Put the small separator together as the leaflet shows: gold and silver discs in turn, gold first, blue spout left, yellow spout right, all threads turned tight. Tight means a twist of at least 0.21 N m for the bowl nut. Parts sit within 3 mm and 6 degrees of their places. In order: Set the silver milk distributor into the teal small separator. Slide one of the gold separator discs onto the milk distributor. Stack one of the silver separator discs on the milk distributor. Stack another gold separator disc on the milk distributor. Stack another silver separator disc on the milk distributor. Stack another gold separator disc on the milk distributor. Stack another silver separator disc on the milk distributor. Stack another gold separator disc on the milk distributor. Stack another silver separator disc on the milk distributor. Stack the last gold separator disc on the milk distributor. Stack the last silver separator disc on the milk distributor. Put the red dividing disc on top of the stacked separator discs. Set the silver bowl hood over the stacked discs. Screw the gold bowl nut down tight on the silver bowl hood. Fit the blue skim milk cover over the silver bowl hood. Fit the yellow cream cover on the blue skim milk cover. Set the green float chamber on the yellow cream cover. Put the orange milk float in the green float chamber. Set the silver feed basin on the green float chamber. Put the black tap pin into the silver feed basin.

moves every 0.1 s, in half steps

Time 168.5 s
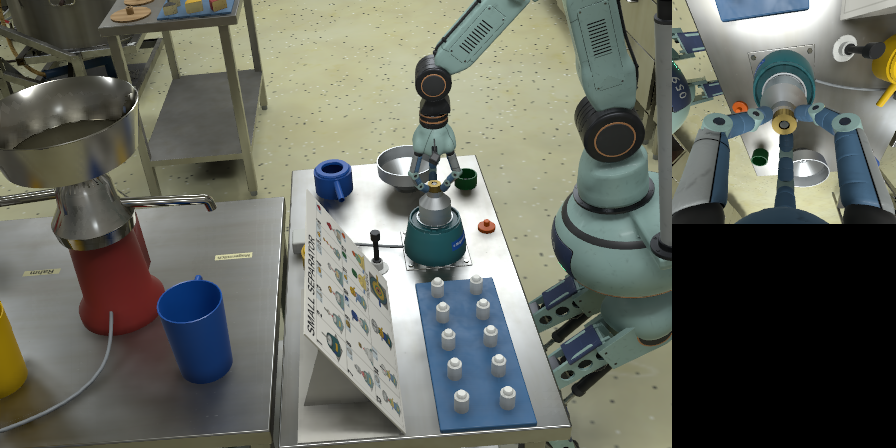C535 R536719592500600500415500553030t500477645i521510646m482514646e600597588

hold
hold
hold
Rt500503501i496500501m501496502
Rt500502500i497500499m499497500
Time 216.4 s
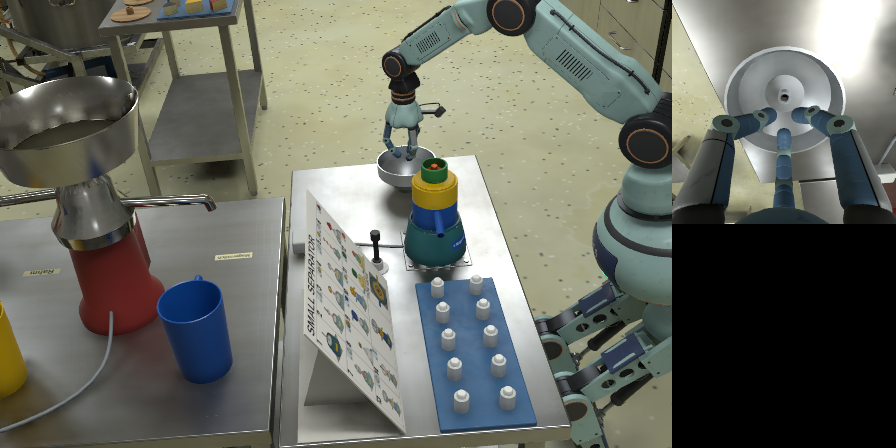C535 R524741663500600500440500420023t500481647i517510646m483510646e581632617

R500566500
R500570500
R500560500
R500544500
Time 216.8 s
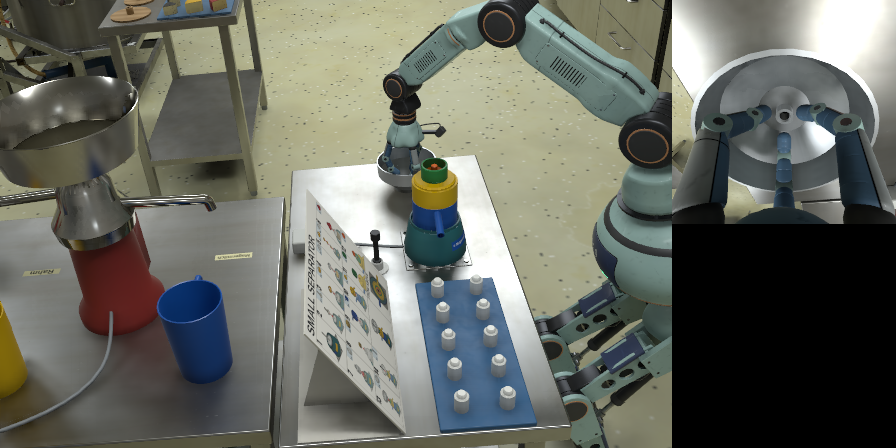C535 R524755663501600500440500420034t500475647i522512646m478513646e577639620

R500522500
hold
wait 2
R500500500
Rt500512500i490494500m510494500
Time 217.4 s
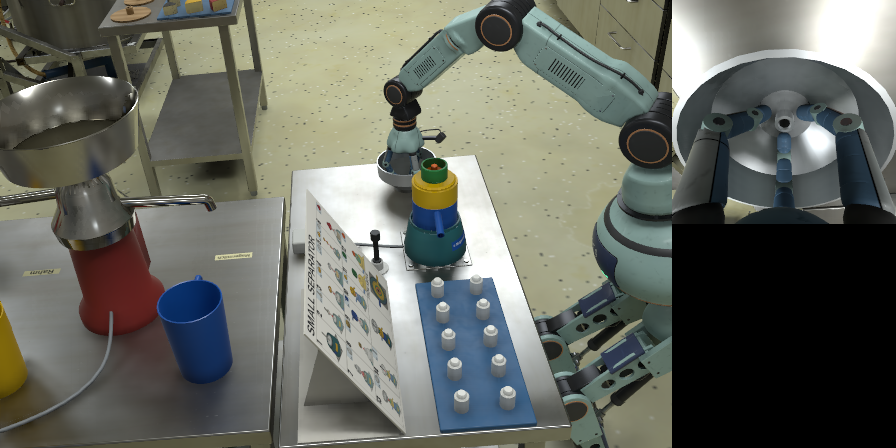C535 R524758663500600500440500420034t500475647i522512646m478513646e577640620

hold
Rt500511500i490494500m510494500
Rt500505498i493496497m507496497
Rt500512493i484491490m516491490
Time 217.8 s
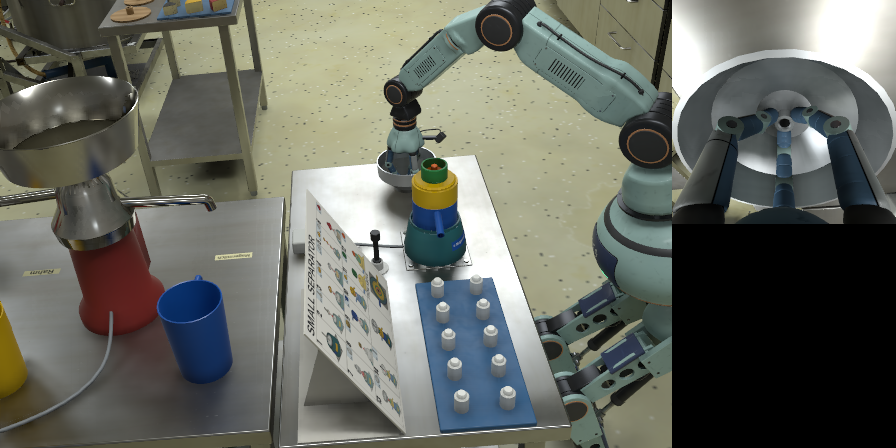C535 R524757663500600500440500420018t500484647i515509648m485509648e577640620

Rt500519488i475486482m524486482
R500488500t500520487i474485481m525485481
R500468500t500520488i475486482m524486482
R500440498500498500500t500519489m523486483
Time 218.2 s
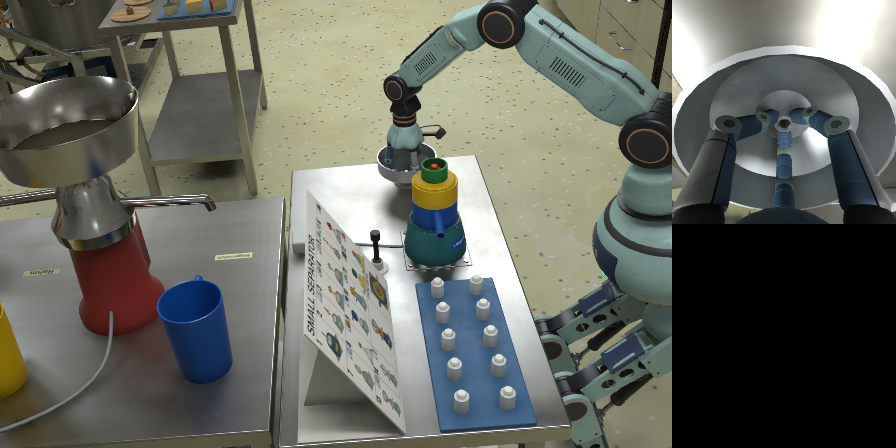C535 R524753663500600500440500420016t500485646i514508646m486508646e577638620

R501414494
R503400483500496500500
R505398471500496500500
R507404458500496500500
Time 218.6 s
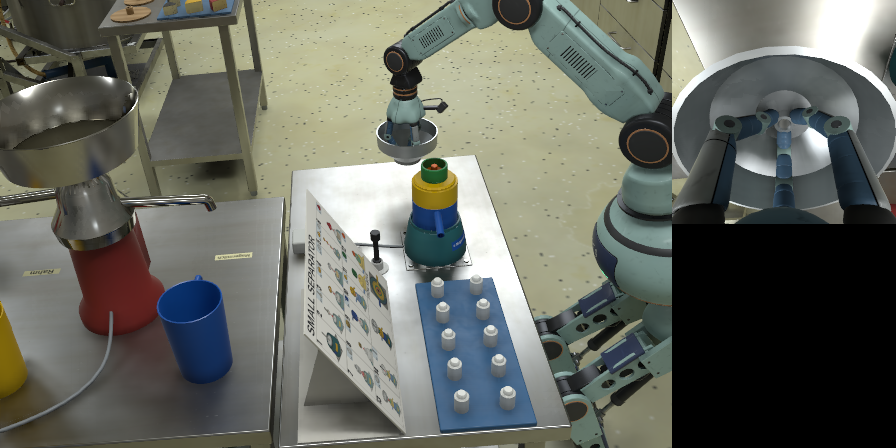C535 R525732658500600500442500419016t500485646i514508646m486508646e584627613

R508410448500496500500
R510420436500496498500
R510428425498496498500
R513434419498494500500
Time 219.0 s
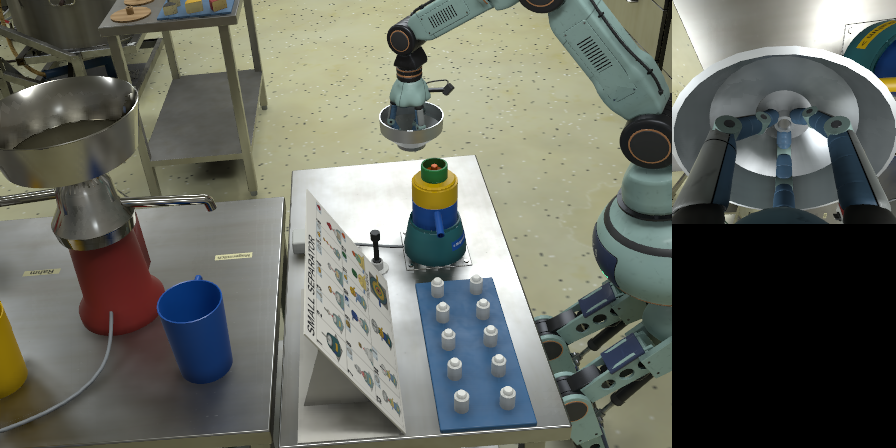C535 R527715643500600500445500417016t500485646i514508646m486508646e592615603

R513440417500494500500
R514442413500494498500
R514444413498496498500
R514444413498496500500
